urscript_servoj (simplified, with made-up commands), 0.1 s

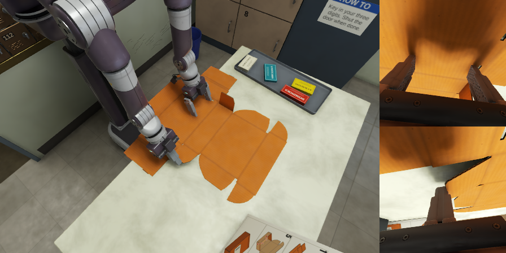R joints 2 74 29 68 -2 -25 0, 557 -208 837, 55 -1 -83, 1 100 0, 0. L joints -22 72 29 73 27 -18 -6, 476 54 819, 38 0 -92, 1 100 0, 94. Torso joints 888. Base. Camera 758 -379 1519, -32 39 -86, 79 61 -1
right: servoj([0.0425, 1.2893, 0.5073, 1.1925, -0.0329, -0.4308, -0.0004])
right: rq_move(255)
left: servoj([-0.3808, 1.2653, 0.5141, 1.2763, 0.4677, -0.3117, -0.1004])
left: rq_move(0)
set_torso([0.888])
set_base([0.000, 0.000, 0.0000])

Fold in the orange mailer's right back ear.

right: servoj([0.0320, 1.2258, 0.5137, 1.2453, -0.1512, -0.4256, 0.1417])
left: servoj([-0.3801, 1.2975, 0.5056, 1.2497, 0.4700, -0.3064, -0.1051])
set_torso([0.887])
set_base([0.000, 0.000, 0.0001])
